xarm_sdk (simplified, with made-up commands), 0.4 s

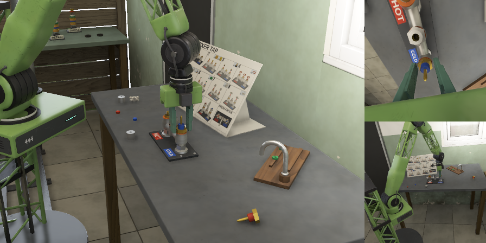R 669 65 73, 0 0 -100, 66 75 0, 37. Base. Camera 1212 -977 616, -42 81 -40, 89 46 0
arm.set_servo_cartesian([669.1, 65.4, 73.4, 179.8, 0.1, 139.0])
arm.set_gripper_position(305)
base.move(0.0, 0.0, 0.0)

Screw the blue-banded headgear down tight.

arm.set_servo_cartesian([669.0, 65.4, 73.5, 179.8, 0.2, 139.0])
arm.set_gripper_position(166)
base.move(0.0, 0.1, 0.0)
